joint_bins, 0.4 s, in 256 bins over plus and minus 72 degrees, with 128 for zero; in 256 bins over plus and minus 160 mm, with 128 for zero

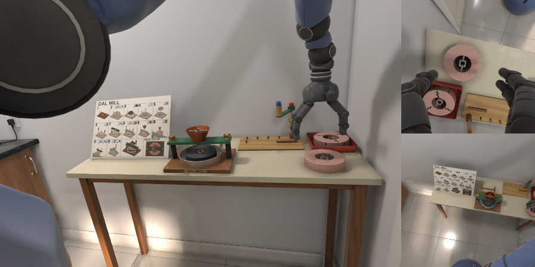R joints 2 130 -71 99 -20 31 39, 224 -979 128, -1 0 -100, 61 79 -1, 132, tips 0 -78 176, 15 77 178, -15 76 178. Torso joints 675. Base. Camera -239 -252 428, 83 -46 -32, -52 -85 -12

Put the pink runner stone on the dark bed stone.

129 129 127 130 128 127 131 222 128 128 128 128 128 128 128 128 128 128 128 128 128
